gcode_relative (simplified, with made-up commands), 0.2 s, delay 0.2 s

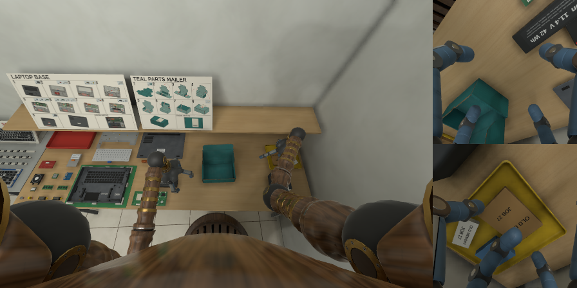R 594 -449 71, 1 -1 -100, 100 8 1, 120, tips 0 -55 179, 142 0 161, 0 84 179, 18 0 148. L 416 230 149, 4 -14 -99, -4 99 -14, 137, tips 0 79 179, 73 0 179, 0 -77 179, -74 0 179. Base. Head 0 60. Camera 102 -1 1108, 50 0 -87, 0 -100 0

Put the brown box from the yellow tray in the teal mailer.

T1 G91 G1 X0.0 Y0.0 Z0.0 A0.0 B0.0 C0.0 S119.7
T1 M100 (ring) 2.4 0.0 -5.1
T2 G91 G1 X0.0 Y0.0 Z0.0 A0.0 B0.0 C0.0 S123.4
T2 M100 (thumb) 0.0 -2.9 0.0
T2 M100 (index) -2.8 0.0 0.0
T2 M100 (middle) 0.0 2.8 0.0
T2 M100 (ring) 2.8 0.0 0.0
